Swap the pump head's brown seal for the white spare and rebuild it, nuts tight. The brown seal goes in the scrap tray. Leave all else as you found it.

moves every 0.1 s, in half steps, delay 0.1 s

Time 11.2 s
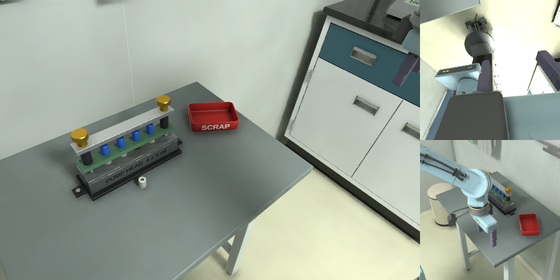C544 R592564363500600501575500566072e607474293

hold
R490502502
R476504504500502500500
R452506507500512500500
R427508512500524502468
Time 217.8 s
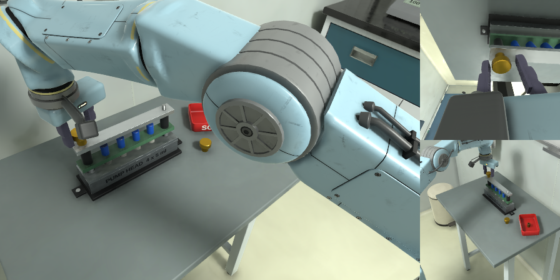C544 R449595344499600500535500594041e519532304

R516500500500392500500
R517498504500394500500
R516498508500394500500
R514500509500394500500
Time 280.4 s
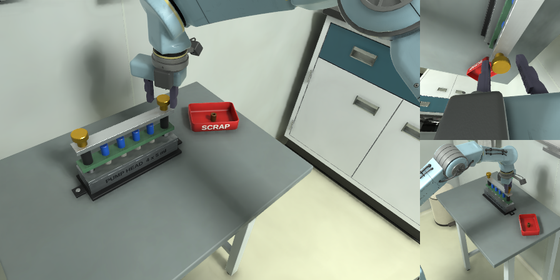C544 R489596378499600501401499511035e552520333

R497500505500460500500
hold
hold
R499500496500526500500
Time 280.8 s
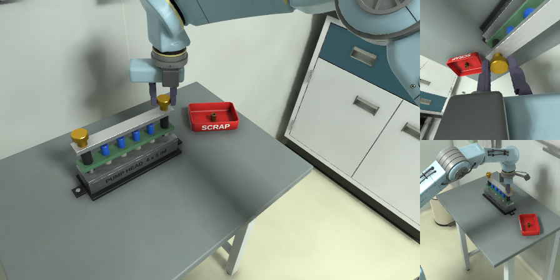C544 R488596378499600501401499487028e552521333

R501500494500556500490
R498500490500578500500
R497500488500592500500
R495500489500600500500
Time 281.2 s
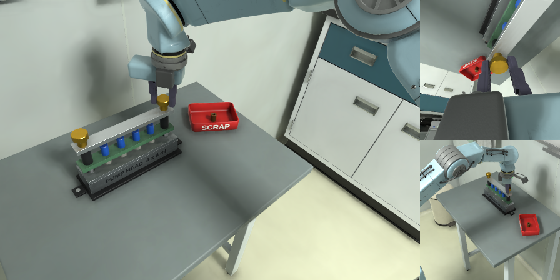C544 R488596377499600500405499531028e550519330

R493500489500604500500
R490500492500606500500
R490500494500606500500
R489500497500606500500
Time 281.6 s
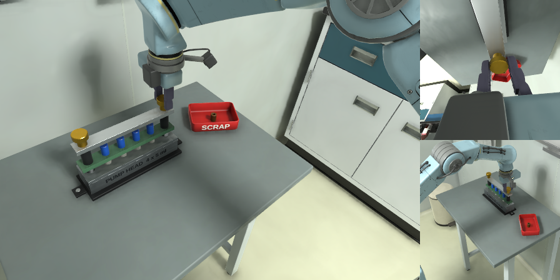C544 R487596375499600500446500584028e547518327

R487500499500606500500
R488500501500606500500
R488500503500604500500
R489500505500602500500
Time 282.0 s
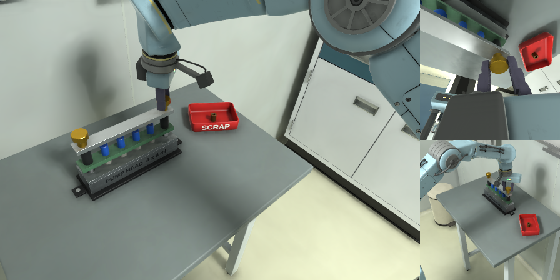C544 R484596375499600500523500597028e542519323

R489500507500604500500e482516492
R492500510500606500500
R495500512500604500500
R497500511500604500500
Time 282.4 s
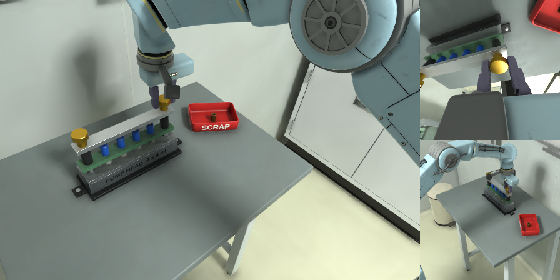C544 R482596376499600500585501552028e537522321

R499500513500606500500
R501500512500604500500
R503500512500604500500
R507500511500604500500
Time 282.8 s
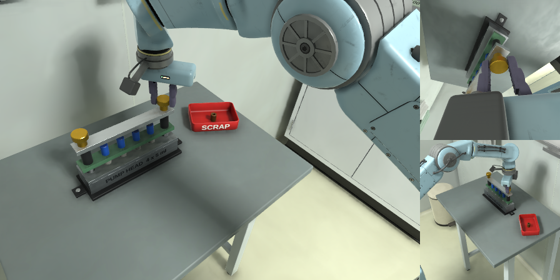C544 R481596379499600500594501466028e533526318

R509500510500604500500
R510500508500604500500
R512500505500604500500
R513500503500604500500
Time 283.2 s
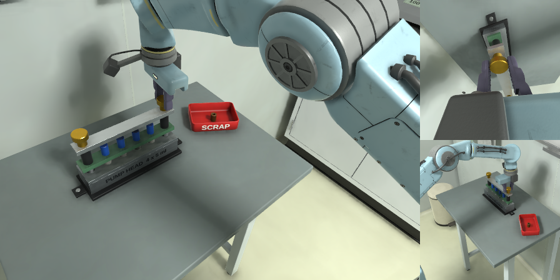C544 R483596381499600500543500410028e530528316

R513500501500606500500
R512500499500604500500
R512500497500602500500
R509500496500588500500
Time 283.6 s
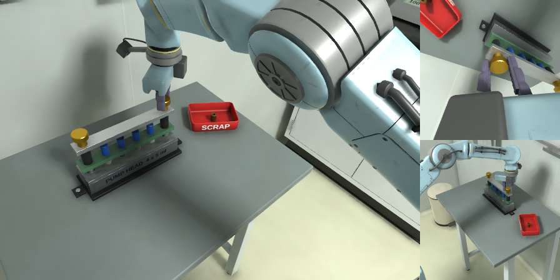C544 R486596381499600500466500406028e527528312

R507500494500570500513
R503500497500542500500
hold
hold
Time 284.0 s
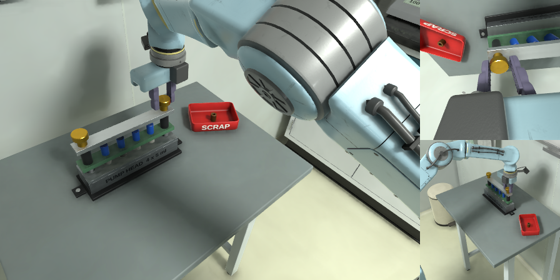C544 R487597381499600500429499429041e525528310

hold
hold
R499500504500474500500
R498500509500444500500
R495500512500420500500
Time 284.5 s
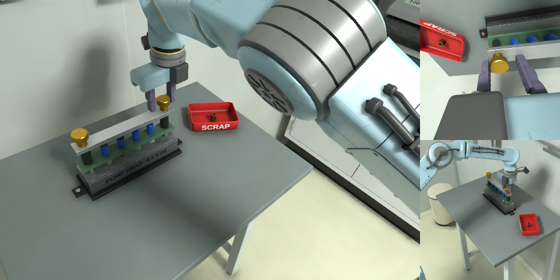C544 R487597381499600500440500420041e527528312

R487500507500404500500
R484500504500398500500
R484500500500396500500
R485500496500396500500
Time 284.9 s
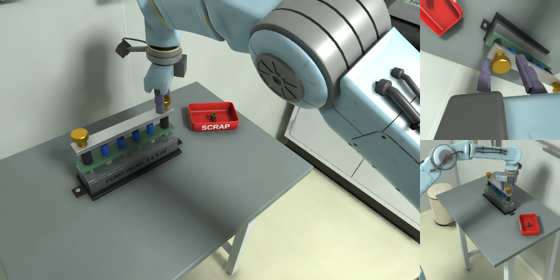C544 R485596382499600500507500400041e530529317

R484500494500396500500
R487500491500396500500
R489500490500396500500
R492500485500396500500
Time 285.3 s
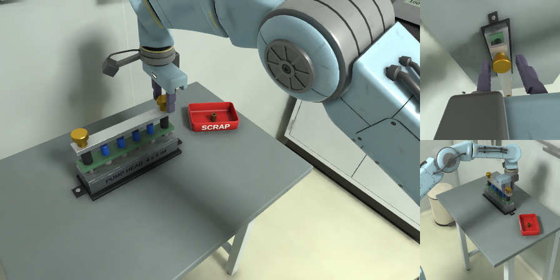C544 R481596381499600500576501435041e532528319

R494500483500396500500
R498500484500396500500
R500500484502396500500
R504500485502396500500
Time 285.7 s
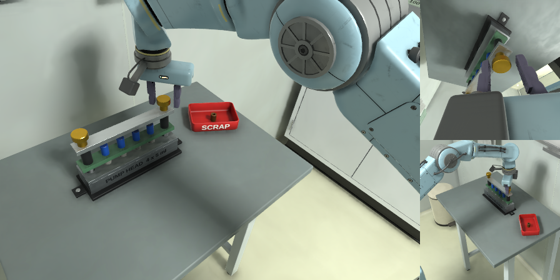C544 R480596378499600500600501509041e535524320

R506498484500396498500
R509500487500396498500
R512502489500398500500
R514500490500396500500
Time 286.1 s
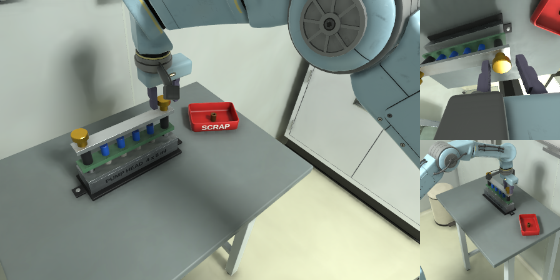C544 R481596375500600500571500571041e538521321

R517500494500396500500
R516500498500394500500
R517498502500396500500
R515500504500396500500
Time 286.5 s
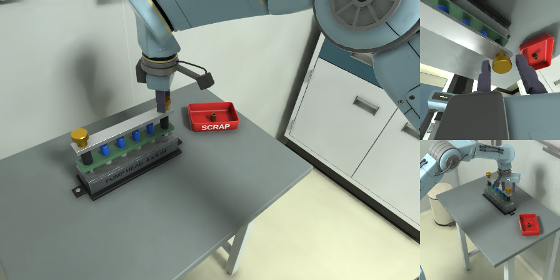C544 R485596373499600500489499599041e545518325

R514500507500396500500
R513500511500396500500
R512500514500396500500
R508502515500396500500
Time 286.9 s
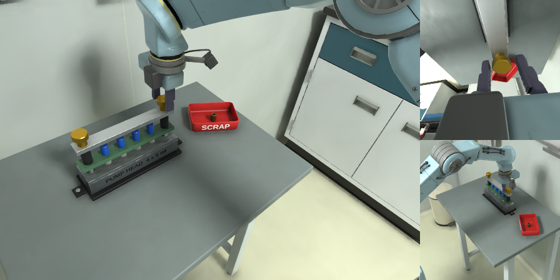C544 R488596375499600501422499563041e551518330

R501500514500400500481
R497500513500414500500
R496500509500432500500
R497500505500460500500
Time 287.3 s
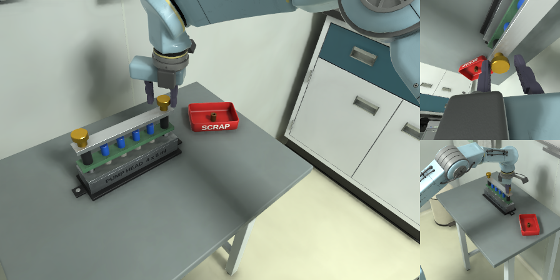C544 R488596378499600501400499499029e553521333

R499500502500486500500
hold
hold
R499500496500528500490
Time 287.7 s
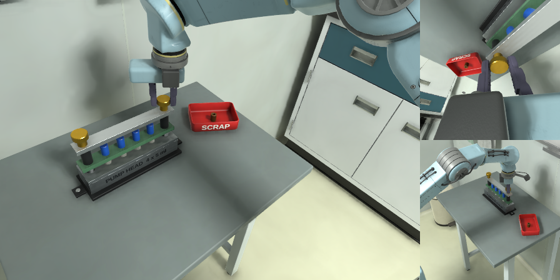C544 R488596378499600501401499487029e553522334

R500500492500558500500
R498500490500580500500
R497500488500594500500
R493500489500598500500
